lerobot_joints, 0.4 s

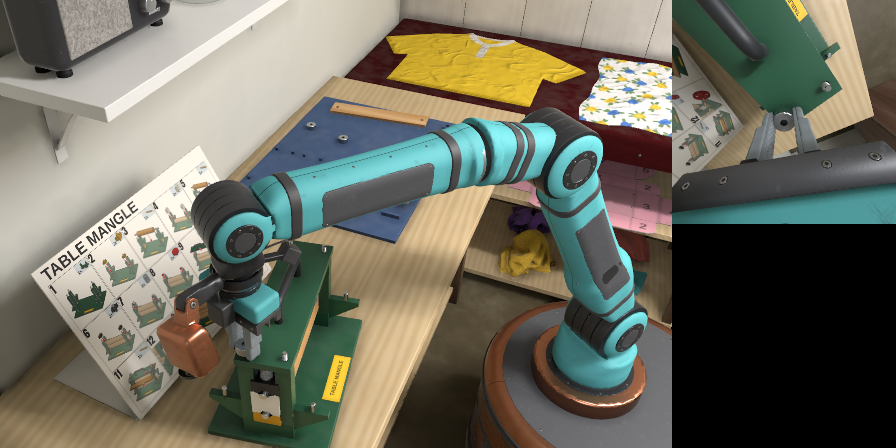R joints -48 25 64 0 91 -22, 632 625 205, 0 0 -100, -94 35 0, 23. Base. Camera 299 1205 934, 25 -75 -61, -94 -33 1
{"j1.pos": -47.6, "j2.pos": 25.3, "j3.pos": 63.7, "j4.pos": 0.0, "j5.pos": 90.7, "j6.pos": -22.2, "grip.pos": 21, "forward.pos": 0.0, "left.pos": 0.0, "turn_left.pos": 0.0}

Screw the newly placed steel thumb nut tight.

{"j1.pos": -47.6, "j2.pos": 25.3, "j3.pos": 63.5, "j4.pos": -0.1, "j5.pos": 90.8, "j6.pos": 34.9, "grip.pos": 12, "forward.pos": -0.1, "left.pos": -0.1, "turn_left.pos": 0.0}
